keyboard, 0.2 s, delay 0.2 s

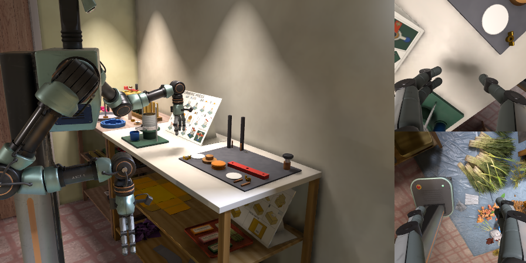R -214 600 925, 2 100 -6, 26 -6 -96, 126, tips 0 -75 146, 12 74 147, -12 74 147. L -95 486 1774, 4 100 0, -25 1 -97, 69, tips 0 44 146, 12 -42 146, -12 -42 146. Base. Camera 1426, 0 27 96, 100 -1 0

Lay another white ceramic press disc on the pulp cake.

L> d30 f17 s32 z6
